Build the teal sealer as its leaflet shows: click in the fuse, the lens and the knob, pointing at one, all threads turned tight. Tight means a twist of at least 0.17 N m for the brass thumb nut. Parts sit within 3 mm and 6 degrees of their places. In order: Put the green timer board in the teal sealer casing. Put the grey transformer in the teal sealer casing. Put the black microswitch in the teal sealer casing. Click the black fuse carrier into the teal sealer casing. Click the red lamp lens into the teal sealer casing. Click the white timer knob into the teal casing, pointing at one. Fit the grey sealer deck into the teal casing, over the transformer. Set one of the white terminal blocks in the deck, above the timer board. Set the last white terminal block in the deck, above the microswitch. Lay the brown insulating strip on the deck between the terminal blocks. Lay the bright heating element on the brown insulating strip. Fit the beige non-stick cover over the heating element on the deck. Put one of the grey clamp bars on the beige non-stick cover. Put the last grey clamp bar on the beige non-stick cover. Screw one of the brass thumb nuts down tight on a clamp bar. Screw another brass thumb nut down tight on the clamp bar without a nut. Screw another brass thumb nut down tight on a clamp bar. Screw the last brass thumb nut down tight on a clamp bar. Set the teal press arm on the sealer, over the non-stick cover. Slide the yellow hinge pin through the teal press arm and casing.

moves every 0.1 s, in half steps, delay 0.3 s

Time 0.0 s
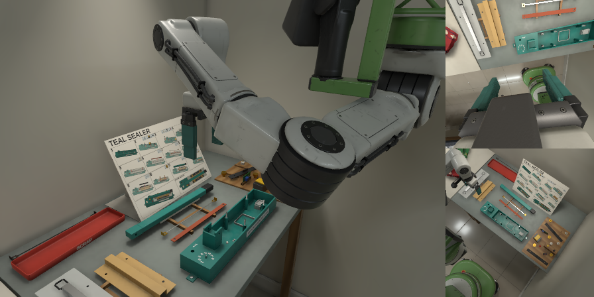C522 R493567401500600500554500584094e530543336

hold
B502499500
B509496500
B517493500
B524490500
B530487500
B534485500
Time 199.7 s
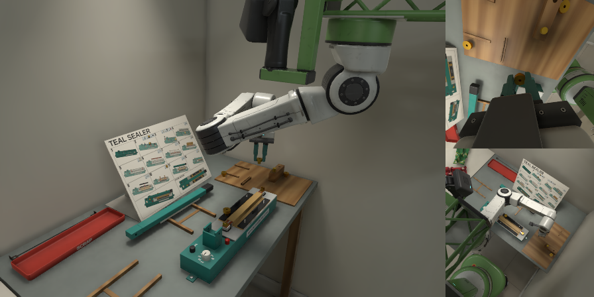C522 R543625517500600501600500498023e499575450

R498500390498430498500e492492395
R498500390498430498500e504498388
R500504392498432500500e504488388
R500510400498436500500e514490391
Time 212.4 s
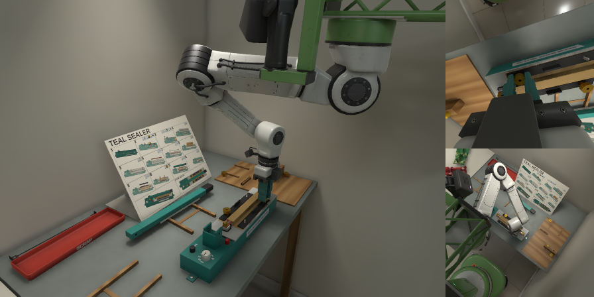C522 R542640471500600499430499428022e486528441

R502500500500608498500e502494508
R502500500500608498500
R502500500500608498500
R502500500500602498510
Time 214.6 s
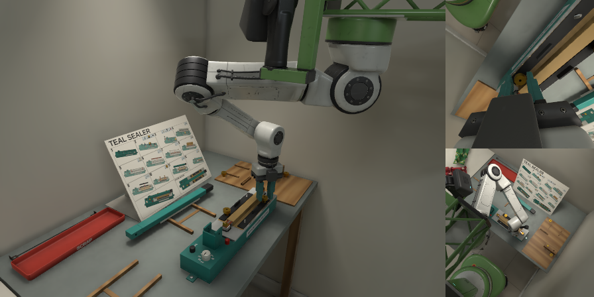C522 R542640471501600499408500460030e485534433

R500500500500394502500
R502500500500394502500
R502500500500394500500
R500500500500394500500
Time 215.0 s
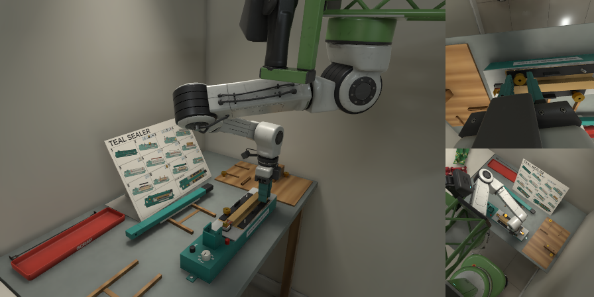C522 R542640471501600500463500407030e486547420

R500500500498394502500
R500500500498400502500
R500500500500436500500
hold
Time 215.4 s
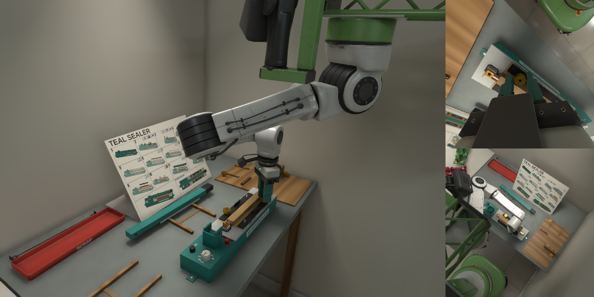C522 R542640471501600500540500408030e491561409

hold
hold
R500500500500456502500
R500500500500412502500
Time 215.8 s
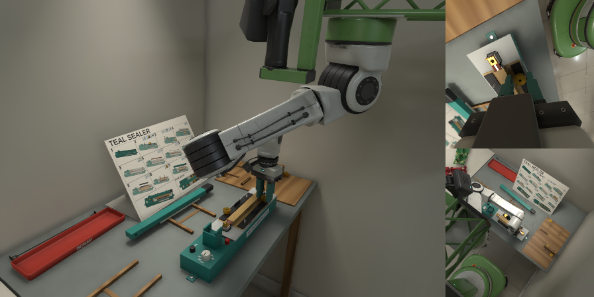C522 R542640471501600500571499430030e496570403

R502500500500396500500
R502498500500394500500
R500500500500394500500
R500500500498394500500e533540488
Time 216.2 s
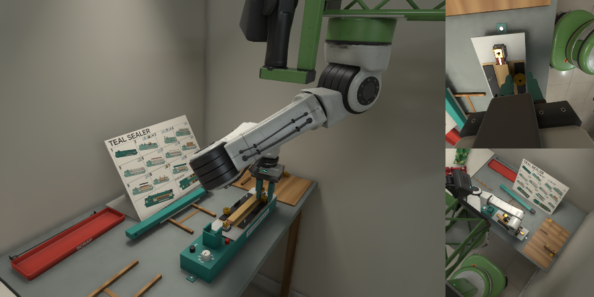C522 R542640471500600500593500464030e499576400

R500500500498394500500e506512502
R500500500498394502500e500504504
R500498500500394502500e504504500
R502498500500394502500e500500502
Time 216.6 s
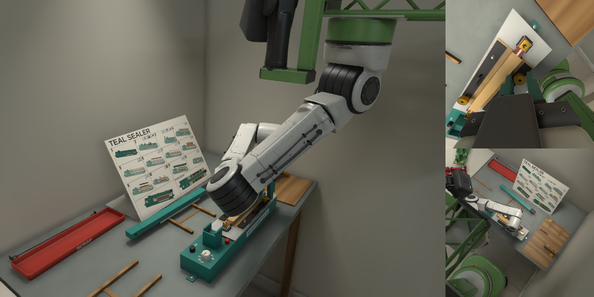C522 R542640471501600499592499540030e510588395

R500500500500392500500e498498500
R500500500500392500500e496496500
R500500500500394500500e496496500
R502500500500394500500e502502500
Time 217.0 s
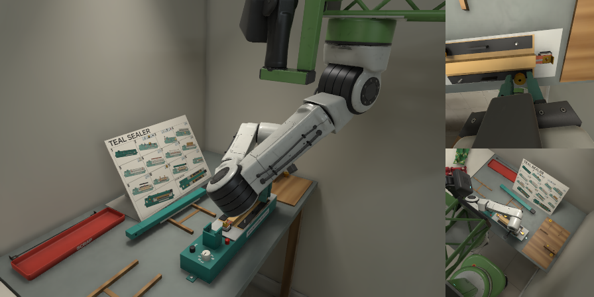C522 R542640471500600499537501593030e510589395

R500500500500392500500e520520493
R500498500500400500484
R500500500500438502500
R500500500500478502500
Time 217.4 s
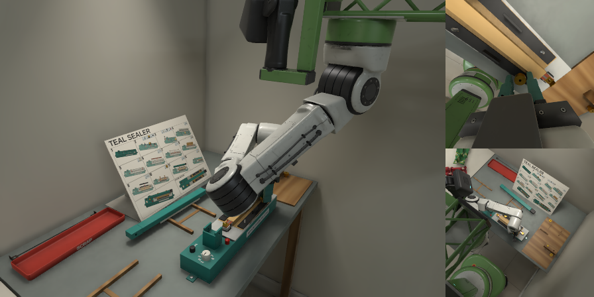C522 R542640471500600499460501592030e510588395

hold
R500498500500500500500
hold
hold
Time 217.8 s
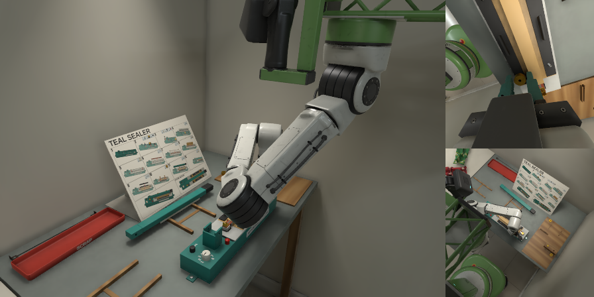C522 R542640471500600500429500570025e516595393

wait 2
R500500500500544500490
R500500500500588498500e441440517
R500500500500606498500
R500500500500606500500
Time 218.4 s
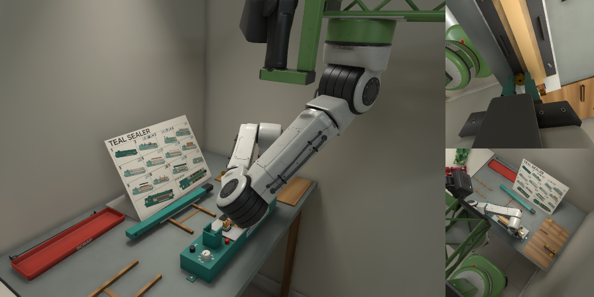C522 R542640471500600500431500573022e516595393

R500500500500606500500e444430533
R500500500500606500500
R500500500500606500500
R500500500500606500500e457428544
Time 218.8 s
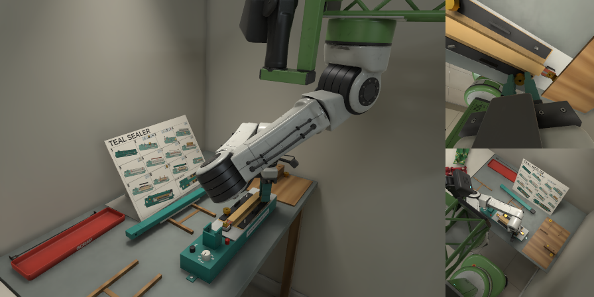C522 R542640471500600500501500600022e504581397

R502500500500606500500
R502500500500606500500
R500500500500606500500
R500500500500606500500e477432557
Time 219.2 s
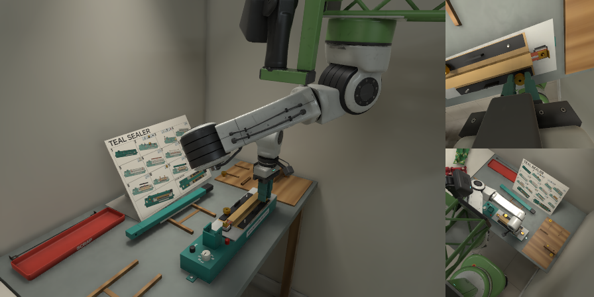C522 R542640471500600499571500570022e493566406

R500500500500608500500
R502500500500608498500
R500500500500606498500
R500500500500598500500e495440560
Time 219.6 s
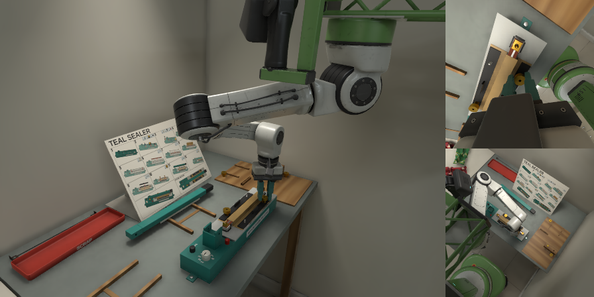C522 R542640471500600499600500500022e487552416

R500498500500562500500
R500498500500524500500
hold
hold
